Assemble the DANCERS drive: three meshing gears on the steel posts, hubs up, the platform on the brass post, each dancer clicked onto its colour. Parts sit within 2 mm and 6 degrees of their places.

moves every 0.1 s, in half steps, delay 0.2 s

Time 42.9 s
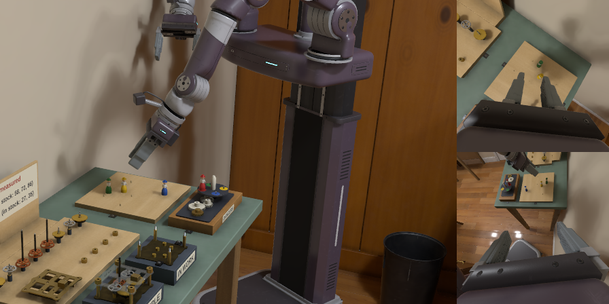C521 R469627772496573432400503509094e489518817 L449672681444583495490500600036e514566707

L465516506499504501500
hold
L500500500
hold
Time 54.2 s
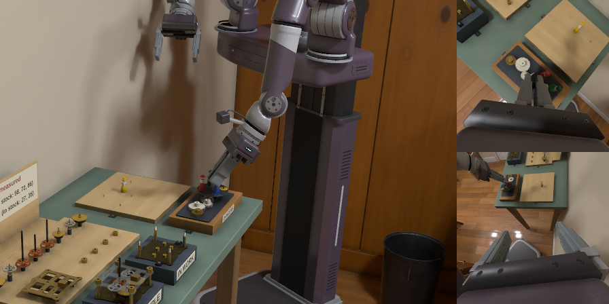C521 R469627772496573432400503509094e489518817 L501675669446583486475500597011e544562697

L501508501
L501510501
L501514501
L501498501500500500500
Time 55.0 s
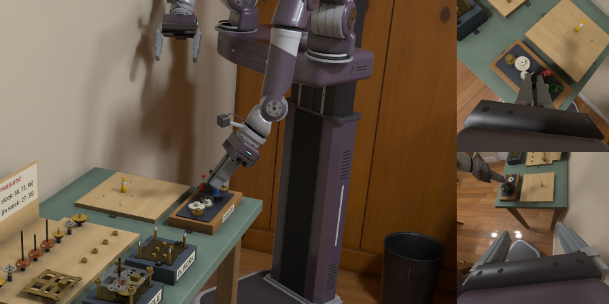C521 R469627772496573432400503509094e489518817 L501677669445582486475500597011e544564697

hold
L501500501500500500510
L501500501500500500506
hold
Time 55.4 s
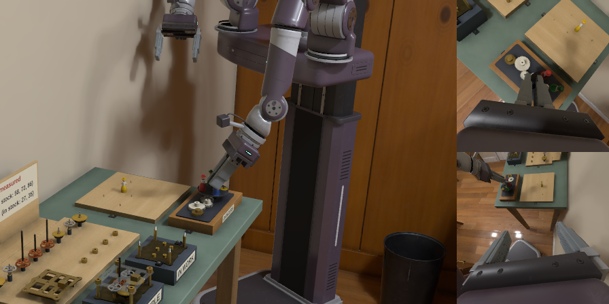C521 R469627772496573432400503509094e489518817 L501677669445582486475500597011e544564697

hold
L501490501
L501464501
L493440505
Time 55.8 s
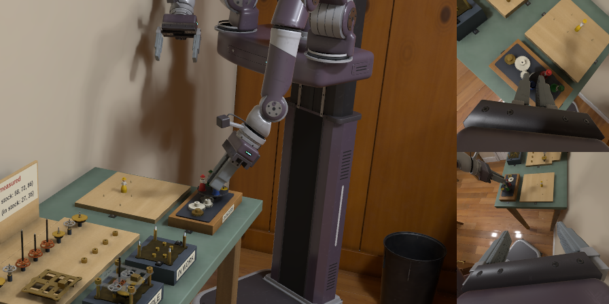C521 R469627772496573432400503509094e489518817 L501677669445583486475500597017e544564697

L474430512500504500503
L446438519499508501509
L418470526500512503500
L400500532502514504507
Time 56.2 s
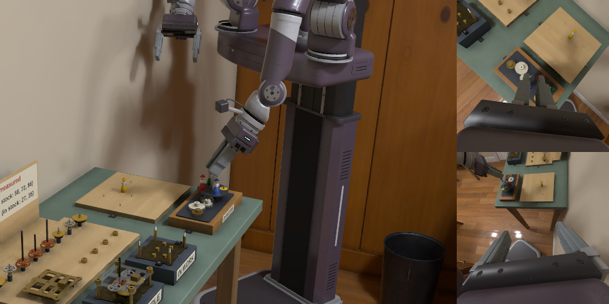C521 R469627772496573432400503509094e489518817 L498667670445582486476500597020e544555700

L396518533500514506500
L397524535499516504503
L397528535499516504500
L400532534500514506500
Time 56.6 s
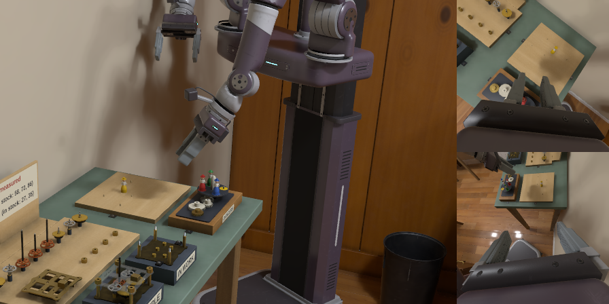C521 R469627772496573432400503509094e489518817 L478665676442581492485500599033e533556704

L401534533499514507500
L408534531499514507500
L425532524499510504500
L450526517500508503500
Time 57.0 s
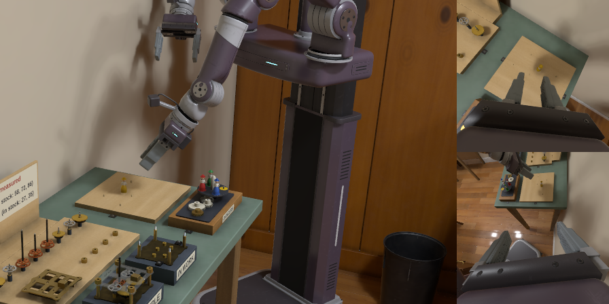C521 R469627772496573432400503509094e489518817 L456672683440580498497500600036e519567707

L476512509
hold
hold
hold
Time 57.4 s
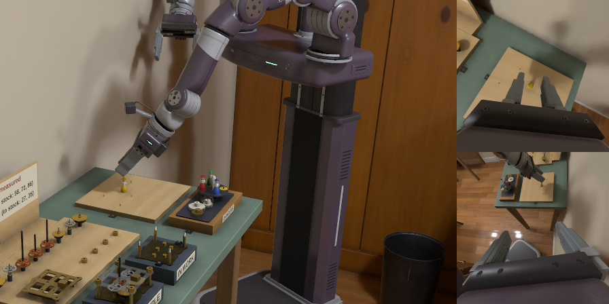C521 R469627772496573432400503509094e489518817 L444678687438579502503500600036e513575708

L500514500499500501494
L500530500
L501534501
L503530500
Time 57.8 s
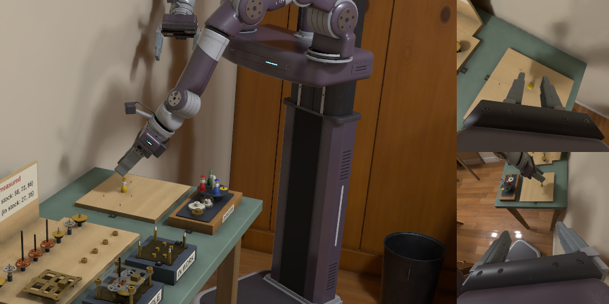C521 R469627772496573432400503509094e489518817 L444679687438578502503500600030e513577708

L503522500
L501514501
L501506501
hold
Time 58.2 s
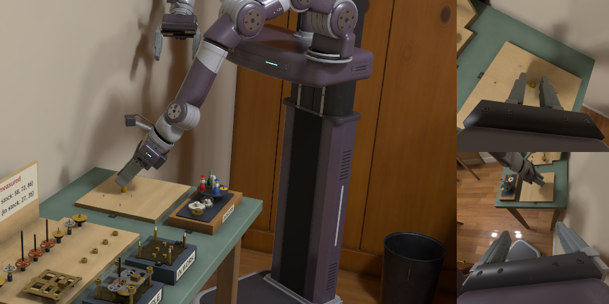C521 R469627772496573432400503509094e489518817 L444686687438578502503500600030e512583708

hold
L501498501500500500476
hold
hold
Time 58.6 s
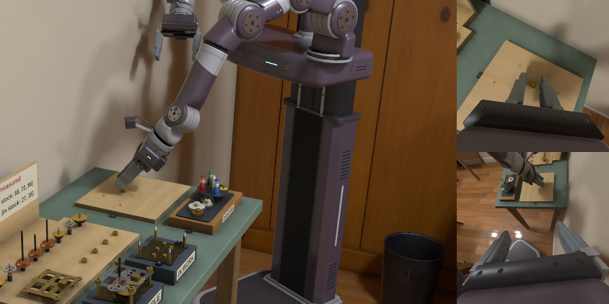C521 R469627772496573432400503509094e489518817 L444687687438578502503500600030e512584708

hold
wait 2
L518480497500498500500
L538462496500494500500
L562452493500492500500
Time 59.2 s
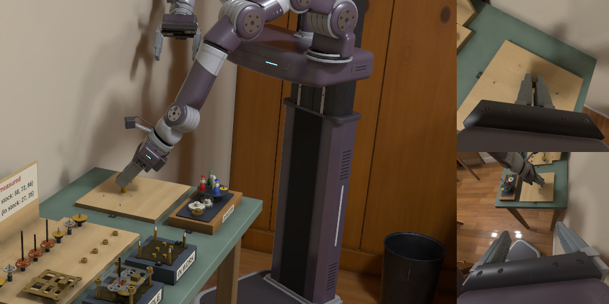C521 R469627772496573432400503509094e489518817 L444687687438578501503500600011e512584708

L582448489500490500500
L593450489501490499500
L597456487501488499500
L598460486501488499500
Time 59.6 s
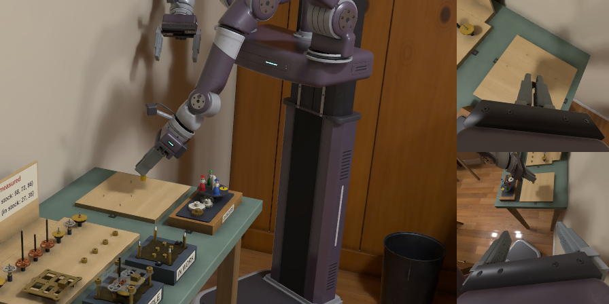C521 R469627772496573432400503509094e489518817 L458676685437578497496501600011e520572708

L598462486501488499500
L600466487500488500500
L601470488499486499500
L603478487500486497500
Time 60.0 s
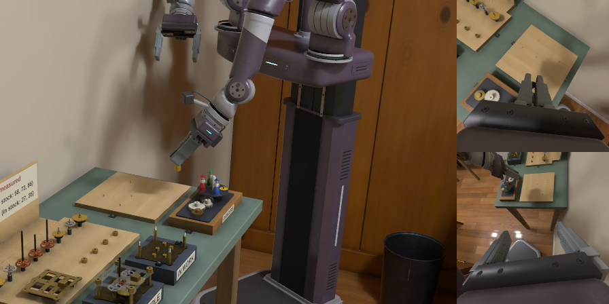C521 R469627772496573432400503509094e489518817 L479667681438578492487500599011e533560707

L600490487501488499500
L579518490501490499500e538506478
L553546491500492500500
L525552496
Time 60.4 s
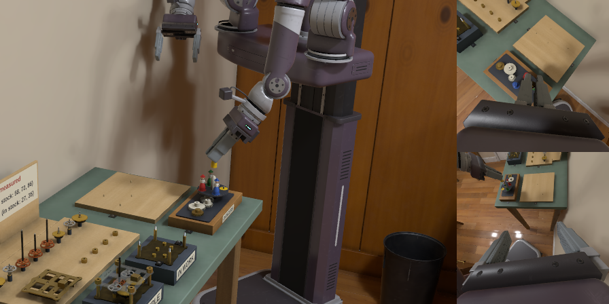C521 R469627772496573432400503509094e489518817 L500664678439578486477500597011e546553706

L508542499
L503524503
hold
hold
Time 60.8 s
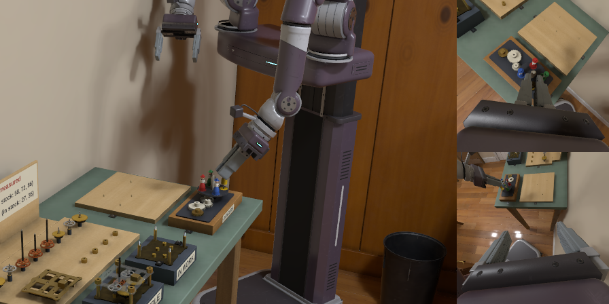C521 R469627772496573432400503509094e489518817 L505674678440578485475500597011e548561702

hold
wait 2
L501500501
L501504501
L501508501
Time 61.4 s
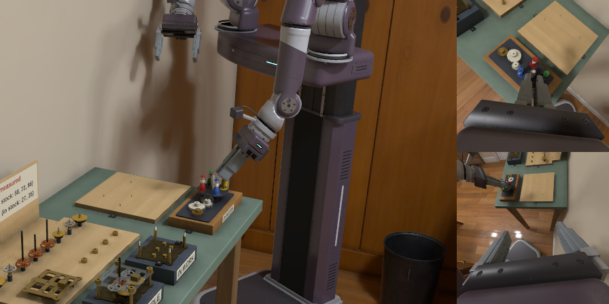C521 R469627772496573432400503509094e489518817 L505675678440578484475500597011e548562702

L501508501
L501508501
L501510501
L501510501
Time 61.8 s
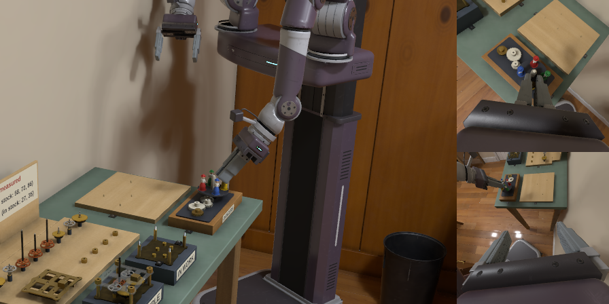C521 R469627772496573432400503509094e489518817 L505676678440578484475500597011e548564701

L501512501
L501498501
hold
hold
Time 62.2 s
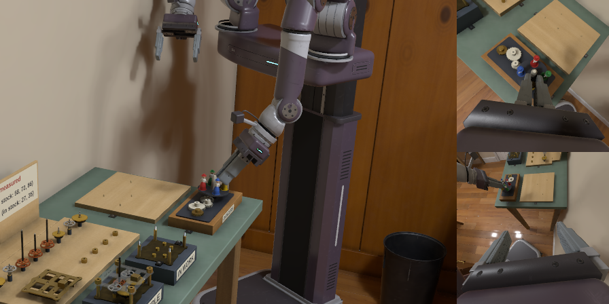C521 R469627773496573432400503509094e489518817 L505677678439577484475500597011e548565701

hold
hold
hold
L501500501501500499510
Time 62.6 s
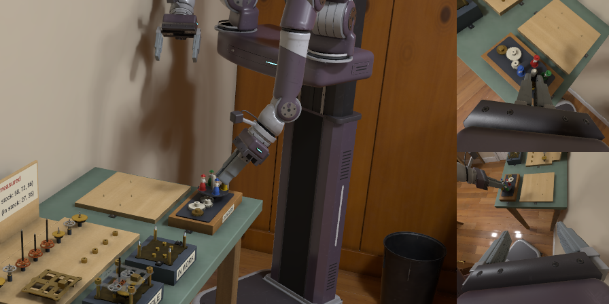C521 R469627772496573432400503509094e489518817 L505677678439578484475500597011e548564701

L501500501501500499506
hold
hold
L501490501
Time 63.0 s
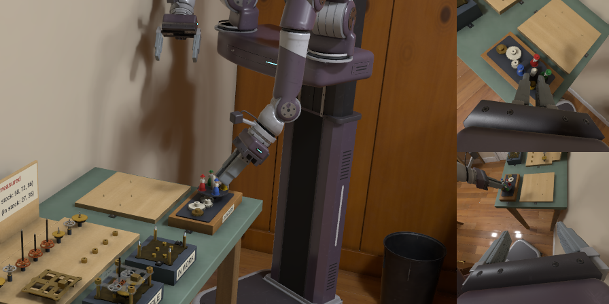C521 R469627772496573432400503509094e489518817 L505677678440578485475500597017e548565701

L503466503
L512440505500500500533
L533422511
L552416514
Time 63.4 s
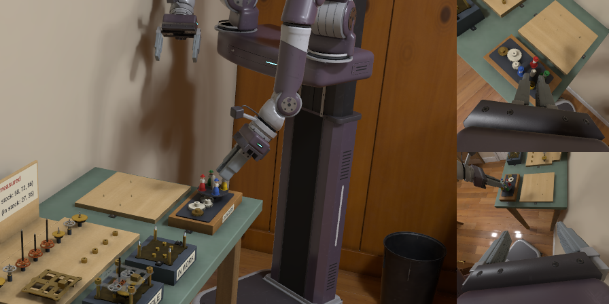C521 R469627772496573432400503509094e489518817 L506673678440579485475500597017e549561702

L553434515
L542456513
L520480507
hold
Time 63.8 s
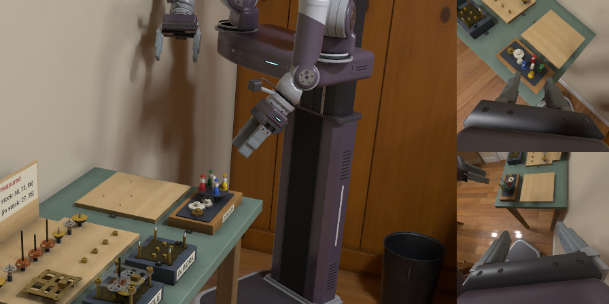C521 R469627772496573432400503509094e489518817 L516657680440578484475500597050e557546707

hold
hold
hold
hold
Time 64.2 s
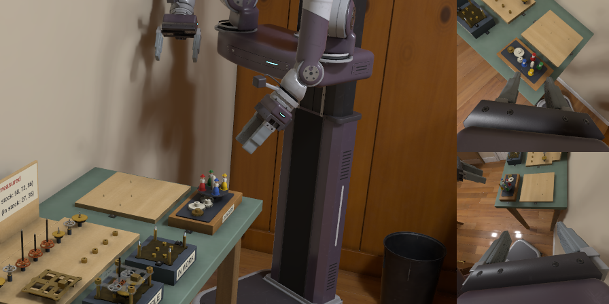C521 R469627772496573432400503509094e489518817 L517656681440579485475500597050e559544708

hold
hold
hold
hold
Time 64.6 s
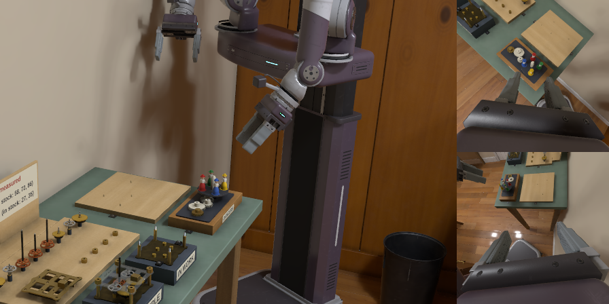C521 R469627772496573432400503509094e489518817 L517656681440578485475500597050e559544708

hold
hold
hold
hold
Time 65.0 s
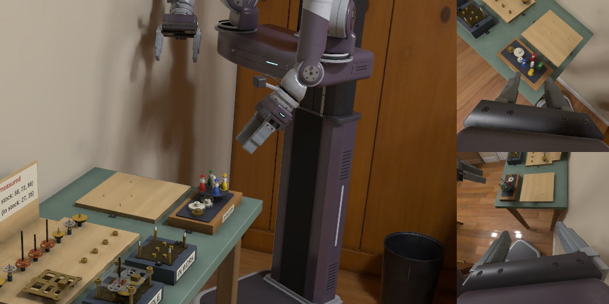C521 R469627772496573432400503509094e489518817 L517656681440579485475500597050e559544708

done
